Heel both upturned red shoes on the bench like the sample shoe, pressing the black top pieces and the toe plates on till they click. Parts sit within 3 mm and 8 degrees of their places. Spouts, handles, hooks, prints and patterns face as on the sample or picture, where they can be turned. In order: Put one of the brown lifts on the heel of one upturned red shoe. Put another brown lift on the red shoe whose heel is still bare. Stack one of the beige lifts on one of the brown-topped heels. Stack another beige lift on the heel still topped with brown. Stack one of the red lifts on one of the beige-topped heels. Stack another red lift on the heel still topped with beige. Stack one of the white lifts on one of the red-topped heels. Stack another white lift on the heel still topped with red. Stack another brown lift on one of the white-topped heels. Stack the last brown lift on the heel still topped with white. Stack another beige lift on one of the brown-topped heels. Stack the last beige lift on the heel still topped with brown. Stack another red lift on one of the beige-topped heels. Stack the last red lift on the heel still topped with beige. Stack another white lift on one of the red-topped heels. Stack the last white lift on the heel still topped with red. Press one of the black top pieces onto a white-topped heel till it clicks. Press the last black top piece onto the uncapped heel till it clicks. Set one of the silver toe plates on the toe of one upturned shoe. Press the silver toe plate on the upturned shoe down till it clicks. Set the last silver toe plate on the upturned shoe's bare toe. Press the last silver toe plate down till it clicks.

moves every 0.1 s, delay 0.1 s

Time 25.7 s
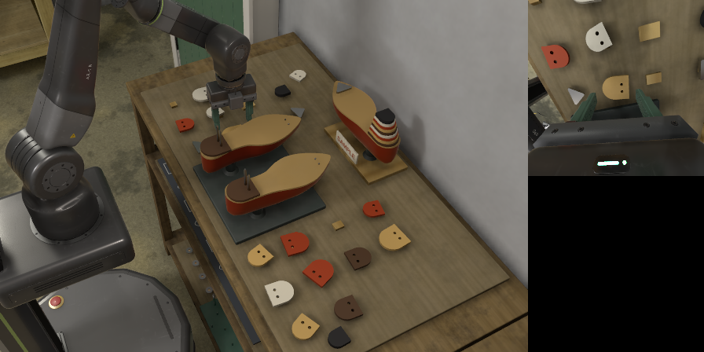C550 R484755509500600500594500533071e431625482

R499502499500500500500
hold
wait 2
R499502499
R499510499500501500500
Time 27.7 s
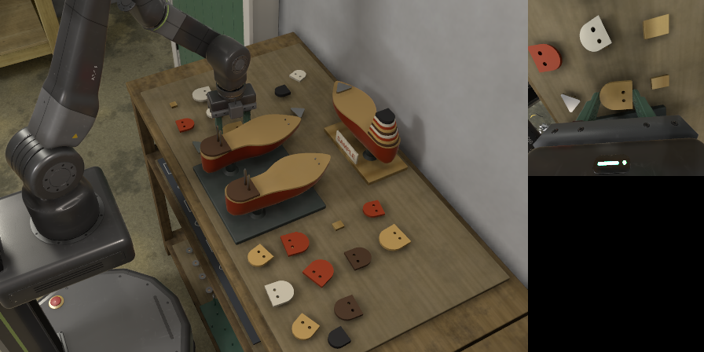C550 R483759509500600500595500532057e432627483

R496438487500498500500
R495438480500498500500
R493442472500497500500
R490448464500496501500
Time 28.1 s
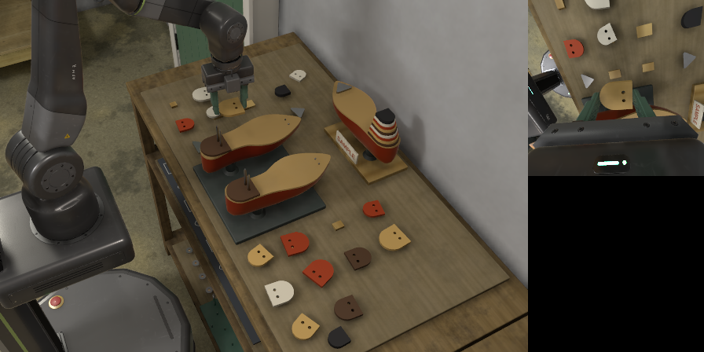C550 R482734504501600500594499534057e418617469

R488463455500495501500
R487479449499494500500
R488496452499494500500
R490508461499495500500
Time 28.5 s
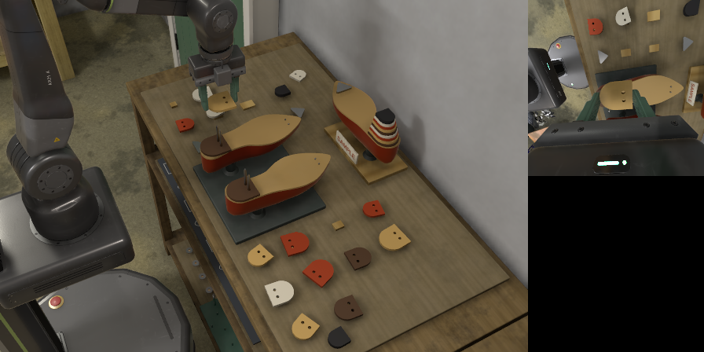C550 R478717485500600501591500541057e404612454

R494516477
R497517491
R499511498
hold
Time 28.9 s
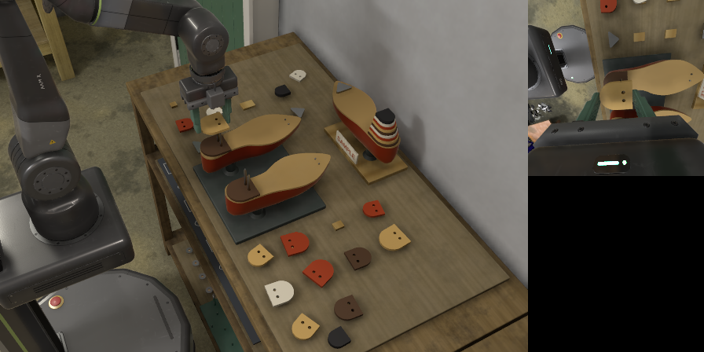C550 R475723474500600500589500545057e402612451

hold
hold
R500501501
R500502501
R500504500
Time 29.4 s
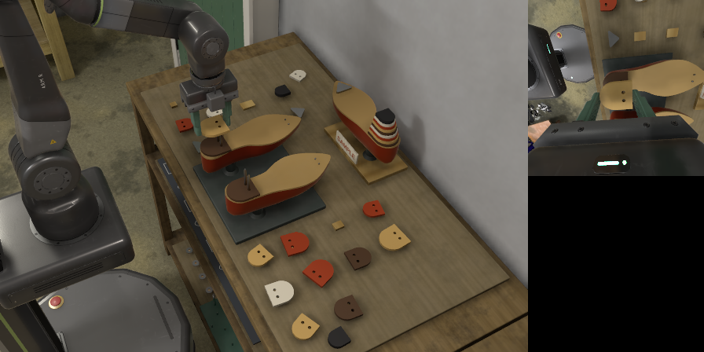C550 R475724474500600500589500545057e403612451

R499505499
R499505499
R499504500
hold
